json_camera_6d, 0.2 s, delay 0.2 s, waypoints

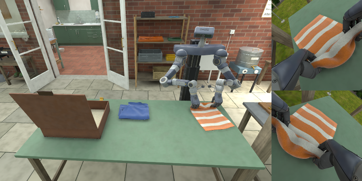R 588 153 1469, 9 64 76, 20 74 -64, 7, tips 16 38 123, 22 60 125, 4 60 124, -13 56 122, -27 58 109. L 767 142 1482, -11 65 75, 4 -75 66, 9, tips 17 -38 123, 22 -62 125, 4 -61 124, -13 -57 122, -27 -58 109. Base. Camera 1744, -2 -85 -52
{"right": {"position": [0.588, 0.153, 1.469], "rotation": [0.975, -0.213, 0.060, 0.201, 0.739, -0.643], "gripper": 0.007, "thumb": [0.016, 0.038, 0.123], "index": [0.022, 0.060, 0.125], "middle": [0.004, 0.060, 0.124], "ring": [-0.013, 0.056, 0.122], "little": [-0.027, 0.058, 0.109]}, "left": {"position": [0.767, 0.142, 1.482], "rotation": [-0.993, -0.101, -0.056, 0.039, -0.751, 0.659], "gripper": 0.009, "thumb": [0.017, -0.038, 0.123], "index": [0.022, -0.062, 0.125], "middle": [0.004, -0.061, 0.124], "ring": [-0.013, -0.057, 0.122], "little": [-0.027, -0.058, 0.109]}, "base": [0.000, 0.000, 0.000]}

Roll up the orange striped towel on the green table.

{"right": {"position": [0.587, 0.133, 1.458], "rotation": [0.974, -0.213, 0.074, 0.201, 0.672, -0.713], "gripper": 0.000, "thumb": [0.019, 0.066, 0.110], "index": [0.020, 0.045, 0.119], "middle": [0.004, 0.053, 0.121], "ring": [-0.013, 0.056, 0.121], "little": [-0.028, 0.058, 0.109]}, "left": {"position": [0.768, 0.123, 1.470], "rotation": [-0.994, -0.099, -0.042, 0.038, -0.689, 0.724], "gripper": 0.001, "thumb": [0.019, -0.064, 0.111], "index": [0.020, -0.045, 0.119], "middle": [0.004, -0.053, 0.121], "ring": [-0.013, -0.056, 0.121], "little": [-0.027, -0.058, 0.109]}, "base": [0.000, 0.000, 0.000]}
